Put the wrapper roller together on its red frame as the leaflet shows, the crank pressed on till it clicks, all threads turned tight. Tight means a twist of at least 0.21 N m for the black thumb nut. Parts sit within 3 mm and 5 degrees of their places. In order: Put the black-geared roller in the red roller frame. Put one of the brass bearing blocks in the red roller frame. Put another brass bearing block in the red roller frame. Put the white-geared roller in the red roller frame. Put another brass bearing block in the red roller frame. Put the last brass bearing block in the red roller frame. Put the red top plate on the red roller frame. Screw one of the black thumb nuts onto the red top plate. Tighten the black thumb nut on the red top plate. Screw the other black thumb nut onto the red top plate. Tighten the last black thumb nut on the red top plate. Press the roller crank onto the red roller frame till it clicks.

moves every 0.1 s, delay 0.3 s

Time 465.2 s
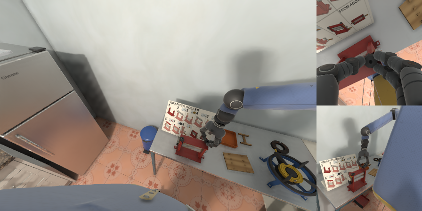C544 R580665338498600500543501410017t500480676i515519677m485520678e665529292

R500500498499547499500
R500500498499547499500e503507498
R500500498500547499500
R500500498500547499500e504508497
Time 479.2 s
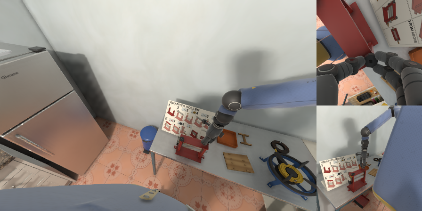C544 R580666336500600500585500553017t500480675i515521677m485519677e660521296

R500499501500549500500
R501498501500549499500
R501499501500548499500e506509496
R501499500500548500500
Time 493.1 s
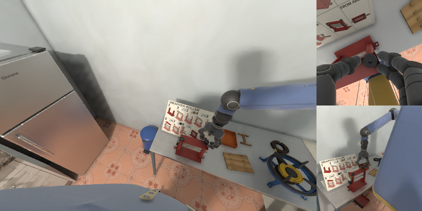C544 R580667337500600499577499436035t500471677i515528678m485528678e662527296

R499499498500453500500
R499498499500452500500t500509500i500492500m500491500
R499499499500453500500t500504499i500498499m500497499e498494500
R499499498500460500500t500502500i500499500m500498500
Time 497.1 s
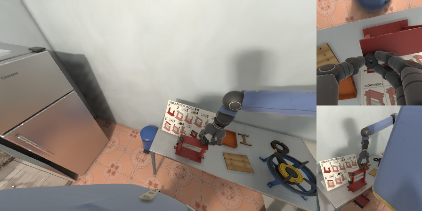C544 R581667336500600500423500564017t500481676i515520677m485520678e668540290

hold
hold
hold
hold
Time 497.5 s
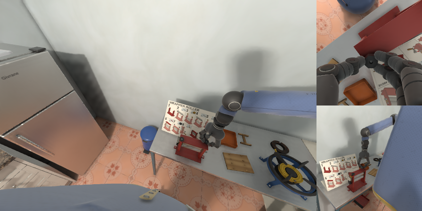C544 R581668336500600500441500581017t500481676i515520677m485520678e669542290

Rt500524488i500481492m500480492
Rt500510497i500492498m500492498
Rt500499500i500501500m500501500
Rt500498500i500502500m500502500
Rt500497500i500503500m500503500
Rt500497500i500504500m500504500
Rt500492500i500508500m500508500
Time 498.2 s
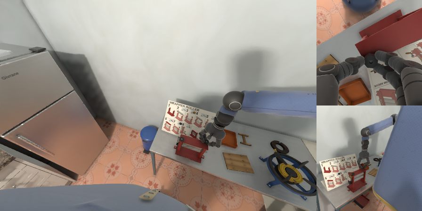C544 R581668336499600500438500578021t500478676i515522678m485521678e669542290

Rt500492500i500508500
Rt500494500i500504500
Rm500502500
hold
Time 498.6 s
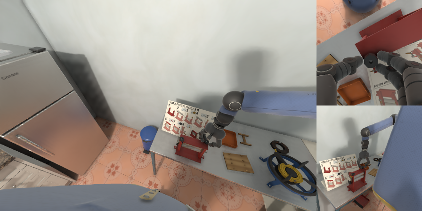C544 R581668336499600500437500578031t500473676i515527678m485527678e669542290

hold
R498493499
R498487499
R498480499
R498474499501500499500e499473496
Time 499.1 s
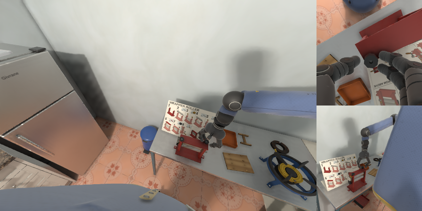C544 R581667336499600500437500578038t500469676i515530678m485530678e669542290

R499467500503501498500e494459497
R498463500504503496500e496463496
R501460503506505494500e497469495
R506457508510507492500e495468495
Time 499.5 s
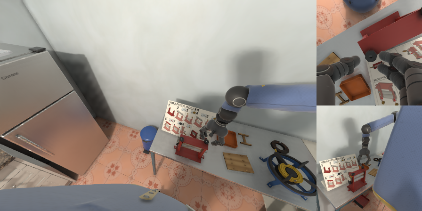C544 R581656336501600502438499578038t500469676i515530678m485530678e667529289

R513462517512508491500e489459497
R520472528512509490500e483454502
R525484535511509490500e480459506
R528495538511509491500e483477509
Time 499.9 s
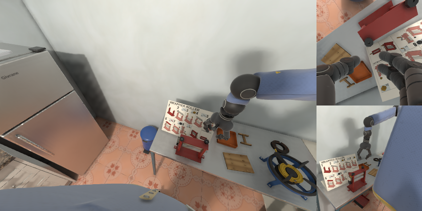C544 R585639341512598516445493583038t500469676i515530678m485530678e664513288

R530504539511509491500e489497513
R530509539511510491500e492509517
R530511538509510492500e492513518
R529511538508510493500e492514518
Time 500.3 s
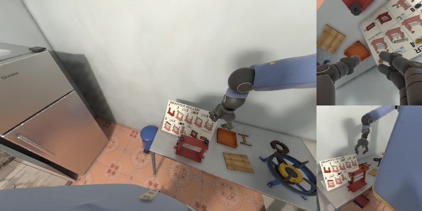C544 R596635355526593527455487588038t500469676i515530678m485530678e658502291

R529511539507510493500e491515519
R529510539506509493500e489515520
R530511539505509494500e490517519
R530511539503509495500e490519519
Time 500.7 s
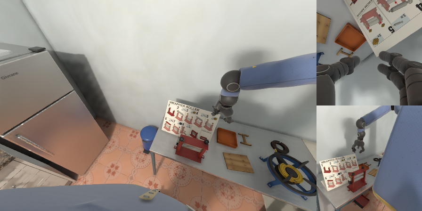C544 R610640373540586533467480592038t500469676i515530678m485530678e652505298

R529513539501509495500e488521521
R529515538500509496500e486524523
R528520537500509496500e484526524
R526527534498509497500e481532527
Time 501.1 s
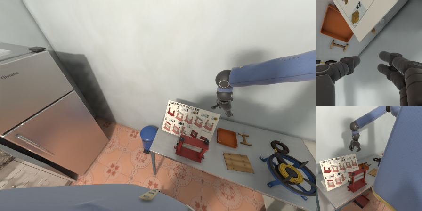C544 R626645392552580530480478595038t500469676i515530678m485530678e645513309

R521535529496508497500e478538529
R517541524496508497500e476542529
R511546517495508498500e474549529
R506550510493507498500e471553528
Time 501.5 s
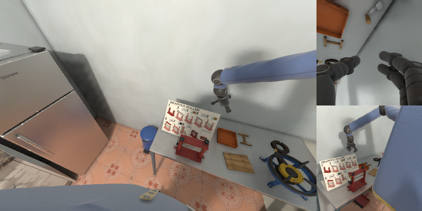C544 R637654406558579520491481598038t500469676i515530678m485530678e639520317

R503553505493507498500e468554526
R500554501493507498500e466556524
R498547499493505498500e470557518
R497536499495503499500e478547511
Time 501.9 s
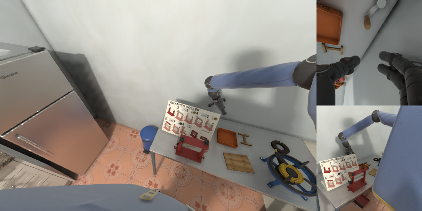C544 R642674412562578506502491600038t500469676i515530678m485530678e628538329

R498523498498502499500e485531506
R499509497e493518503
R498500499500500500500e496507501
Re497506501
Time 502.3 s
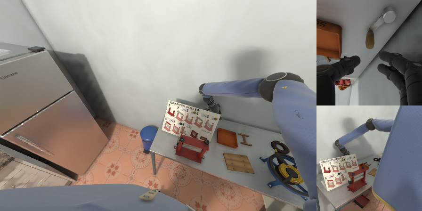C544 R642693412564577494510500600038t500469676i515530678m485530678e616559336

hold
R498502499
R498506500
R498512500500501500500
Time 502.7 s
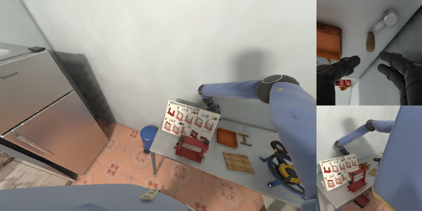C544 R642694413564577494510500599038t500469676i515530678m485530678e615562337

R497514499500502500500
R497515499
R498516500
R499514499t500502500i500498500m500498500
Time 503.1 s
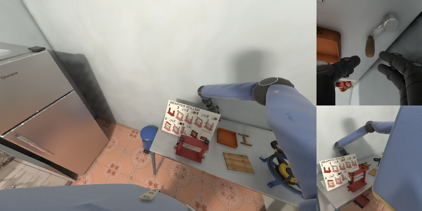C544 R642698413564577493511500599038t500469676i515530678m485530678e614565337

R498508499t500511497i500491498m500491498
R498504499t500504499i500497499m500497499
Rt500513496i500489497m500489497
Rt500496502i500502501m500502501
